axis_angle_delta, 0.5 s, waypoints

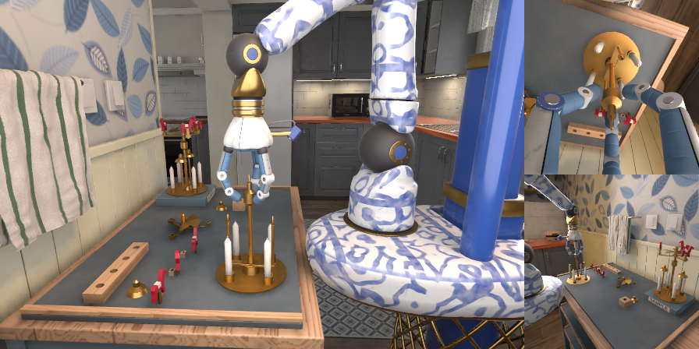R 351 88 1005, 1 0 -100, 30 95 0, 31, tips 0 -24 146, 20 12 146, -20 12 146. Camera 321 668 1191, 1 -97 -25, -100 -1 -1

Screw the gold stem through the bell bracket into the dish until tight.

position: 0.0 0.0 0.0; rotation: -0.01 0.00 1.00 64.0; gripper: 3.1; thumb: 0.0 0.0 0.0; index: -0.1 -0.1 0.0; middle: 0.0 -0.1 0.0
